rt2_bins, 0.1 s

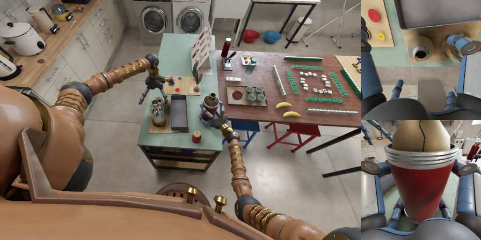R 752 -3 89, 74 66 -15, 39 -60 -70, 145, tips 0 -85 179, 78 4 179, 5 81 179, -81 -4 179. L 732 378 153, 1 1 -100, -54 -84 -1, 175, tips 0 97 179, 146 0 157, 0 -98 180, -145 0 158. Base. Head 16 59. Camera 102 21 980, 49 14 -86, 28 -96 0

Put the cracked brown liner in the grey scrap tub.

0 128 128 128 128 128 128 85 128 128 128 128 128 128 128 128 128 128 128 128 128 126 147 129 127 119 45 128 127 128 128 128 128 128 131 128 128 128 128 128 128 128 128 128
